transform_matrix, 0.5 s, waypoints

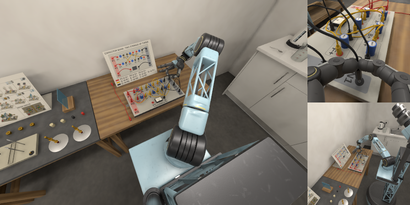R 637 -277 75, -35 85 -39, 93 36 -3, 0, tips 0 -13 158, 30 125 157, 0 7 161, -30 121 160. Base. Camera 4 173 789, 51 -24 -83, -43 -90 0
matrix: -0.115 0.931 -0.346 0.637 0.373 0.364 0.853 -0.277 0.921 -0.031 -0.389 0.075; gripper: 0.000; thumb: 0.000 -0.013 0.158; index: 0.030 0.125 0.157; middle: 0.000 0.007 0.161; ring: -0.030 0.121 0.160
base: 0.000 0.000 0.000

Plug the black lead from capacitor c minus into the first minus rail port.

matrix: -0.215 0.929 -0.300 0.642 0.433 0.366 0.824 -0.284 0.875 0.047 -0.481 0.069; thumb: 0.000 -0.005 0.154; index: 0.030 0.128 0.154; middle: 0.000 -0.005 0.153; ring: -0.030 0.125 0.156
